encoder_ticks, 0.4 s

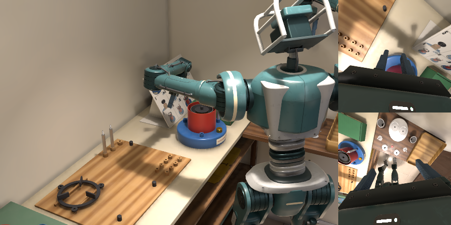R joints 136 27 -123 61 -51 102 -154, 524 -242 518, 0 0 -100, 0 -100 0, 110. L joints 93 53 -102 89 75 -86 111, 522 375 211, 9 30 -95, 96 -28 0, 34. Torso joints 478. Base. Camera -1281 575 1101, 88 -9 -46, -12 -99 -3
3592,2356,645,2738,1465,3213,294,110,3106,2654,884,3059,2897,1064,3310,34,478,0,0,2048

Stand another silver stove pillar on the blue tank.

3592,2357,644,2740,1464,3212,295,110,3098,2794,876,3041,2874,1148,3087,34,479,0,0,2048
